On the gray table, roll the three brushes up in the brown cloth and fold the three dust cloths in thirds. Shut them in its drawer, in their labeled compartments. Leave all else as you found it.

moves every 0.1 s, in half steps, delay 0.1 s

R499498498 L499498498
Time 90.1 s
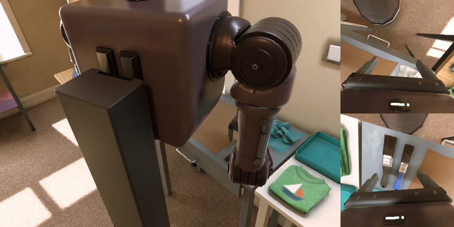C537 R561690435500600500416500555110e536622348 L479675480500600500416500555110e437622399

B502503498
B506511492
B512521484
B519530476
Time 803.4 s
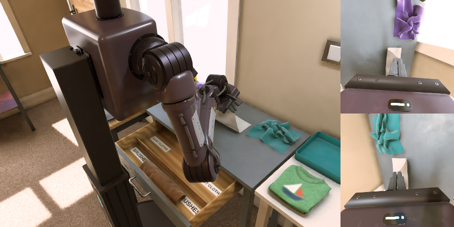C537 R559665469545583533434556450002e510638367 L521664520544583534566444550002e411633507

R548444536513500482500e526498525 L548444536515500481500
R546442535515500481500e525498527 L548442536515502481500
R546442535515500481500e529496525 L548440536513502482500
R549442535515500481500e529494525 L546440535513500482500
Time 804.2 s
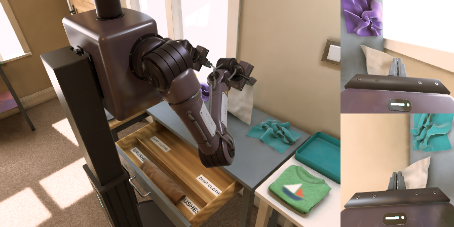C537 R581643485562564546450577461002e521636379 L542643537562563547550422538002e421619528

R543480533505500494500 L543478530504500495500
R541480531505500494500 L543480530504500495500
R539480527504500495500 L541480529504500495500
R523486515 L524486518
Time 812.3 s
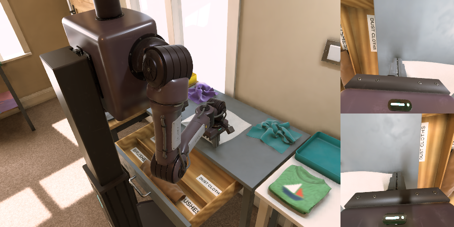C537 R534702449502600502420503440002e485641372 L494702500503600502580496560002e414642474

hold
R504484501501500498500 L503484502501498498500
R509472504502500497500 L508468506
R509466504501500496500 L511464508502500497500
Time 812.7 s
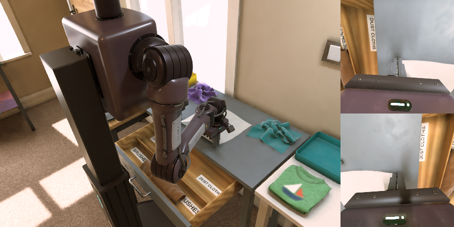C537 R534700450503600503420504440002e485641371 L494700500504600503580495560002e414642473

R511468506501500496500 L511466508
R516472512502500497500 L518470513502500497500
R521478516502500497500 L525476519
R524480518502500497500 L527478523504500498500
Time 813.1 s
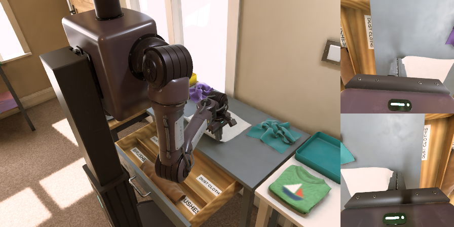C537 R538693453506600505421508440002e489641373 L499693504506600504579493560002e423642466

R525482517 L529480522
R528488519501500498500 L532486524
R530496520 L536494525
R531498521500500500500 L535498527
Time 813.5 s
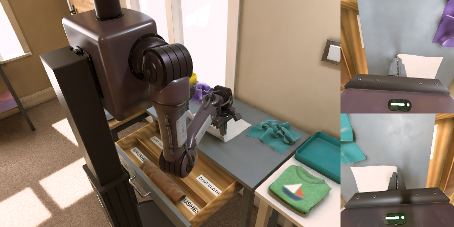C537 R544691456507600506421509440002e491642377 L505690508507600505579492560002e428642468

R531498521 L533500525500500500500
R528506519499500502500 L532506524499500502500
R525514517498500503500 L529514522498500503500
R525516517496500502500 L529518522498500503500
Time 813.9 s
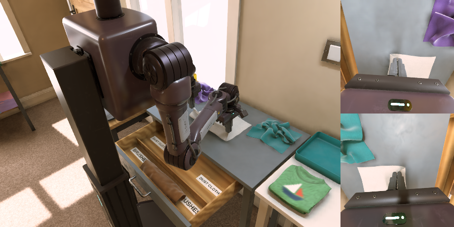C537 R550692461506600505421507440002e494642384 L513691514506600504580493560002e435641475

R523518515498500503500 L527518521498500503500
R519522512496500505500 L521522516498500503500
R512526507496500505500 L513528510498500503500
R508526506498500503500 L510532507496500505500
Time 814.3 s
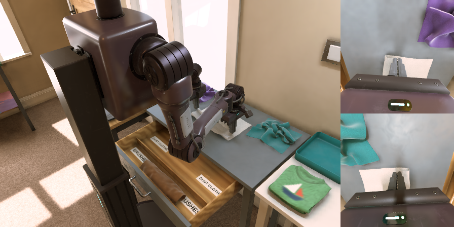C537 R556697465502600502420503439002e498642391 L519697518503600502580497560002e441640483

R506526505498500503500 L508528506
R504516501 L503516502499500502500
hold
hold
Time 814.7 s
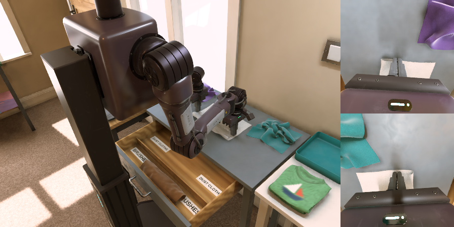C537 R557702466500600501420501439002e499641395 L521702519500600500580500560002e442638489

hold
hold
hold
R500498500498500499514 L499500502500500500514
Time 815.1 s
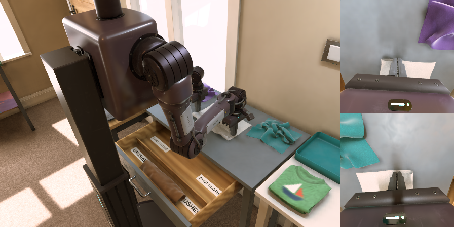C537 R557702466500600501420501439002e499641395 L520702519500600500580500560002e442638489

hold
hold
L497498498
hold
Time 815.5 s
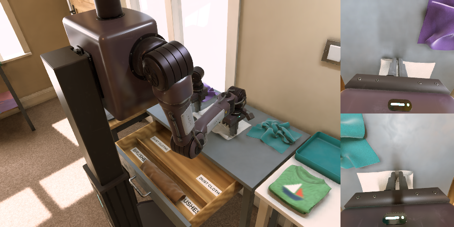C537 R557702466501600500420501439016e500641395 L520702519500600500580500560016e442638489

hold
hold
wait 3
R512500507 L511498508
R527502518 L525500517
